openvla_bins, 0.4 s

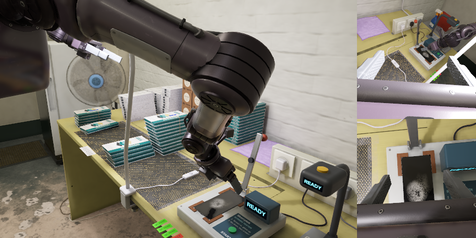R 143 191 837, 45 68 58, 60 25 -76, 92. L -226 -208 934, 88 46 -7, -15 14 -98, 110. Camera 1310, 0 -95 -32

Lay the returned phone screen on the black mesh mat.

120 161 133 129 128 127 212 128 128 128 128 128 128 255
